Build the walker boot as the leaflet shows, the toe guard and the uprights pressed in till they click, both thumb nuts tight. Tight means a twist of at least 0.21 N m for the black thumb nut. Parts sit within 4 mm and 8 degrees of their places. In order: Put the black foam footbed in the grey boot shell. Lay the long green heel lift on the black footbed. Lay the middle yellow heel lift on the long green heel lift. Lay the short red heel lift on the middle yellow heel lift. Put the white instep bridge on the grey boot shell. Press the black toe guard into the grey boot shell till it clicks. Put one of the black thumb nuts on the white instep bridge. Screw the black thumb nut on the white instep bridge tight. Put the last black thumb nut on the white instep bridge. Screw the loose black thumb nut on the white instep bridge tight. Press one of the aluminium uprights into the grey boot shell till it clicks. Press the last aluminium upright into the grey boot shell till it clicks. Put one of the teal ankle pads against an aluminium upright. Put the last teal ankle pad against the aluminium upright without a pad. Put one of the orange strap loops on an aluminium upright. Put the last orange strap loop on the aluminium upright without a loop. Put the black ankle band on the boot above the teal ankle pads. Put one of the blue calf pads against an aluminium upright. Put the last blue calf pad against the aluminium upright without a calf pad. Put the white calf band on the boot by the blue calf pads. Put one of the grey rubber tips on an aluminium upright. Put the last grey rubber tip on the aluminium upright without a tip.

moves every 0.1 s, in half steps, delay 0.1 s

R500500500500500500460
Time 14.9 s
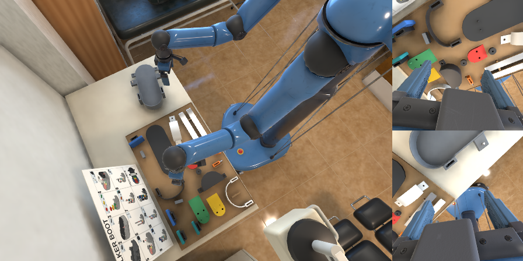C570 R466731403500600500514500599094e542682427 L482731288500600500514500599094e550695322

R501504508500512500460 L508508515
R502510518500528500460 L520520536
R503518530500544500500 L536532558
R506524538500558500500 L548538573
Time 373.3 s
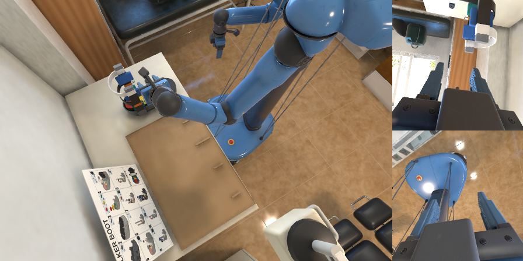C570 R529758459500600500483500599072e608696472 L454682365455557569415495448050e531708343

hold
hold
hold
hold
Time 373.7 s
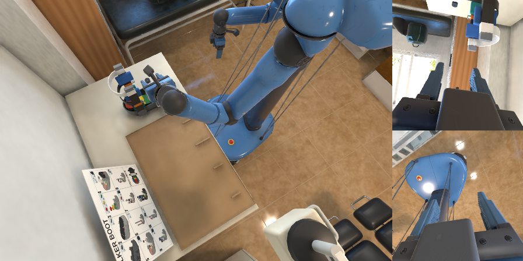C570 R529758459500600500483500599072e608696472 L457681365454556569415495448050e532709343

hold
hold
hold
hold
hold
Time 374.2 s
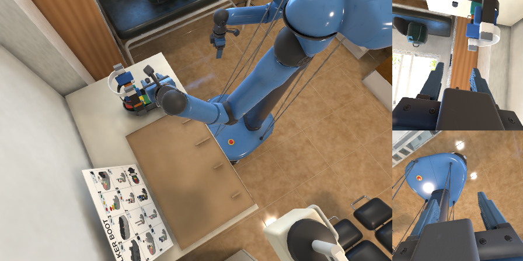C570 R529758459500600500483500599072e608696472 L457681365455556569415495448050e532709343

hold
hold
hold
hold
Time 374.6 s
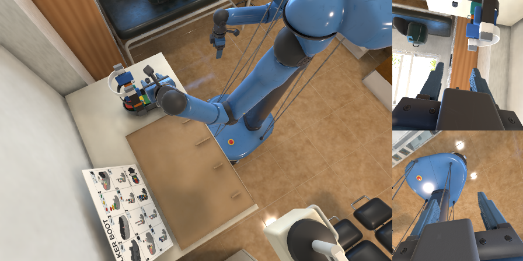C570 R529758459500600500483500599072e608696472 L457681365455556569415495448050e532709343

hold
hold
hold
hold
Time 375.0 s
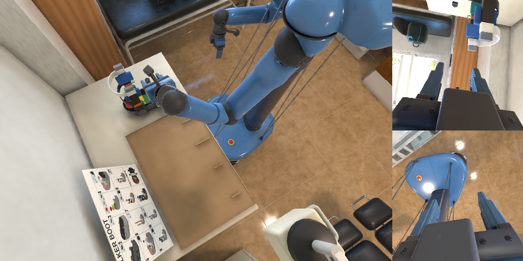C570 R529758459500600500483500599072e608696472 L457681365455556569415495448050e532709343

done
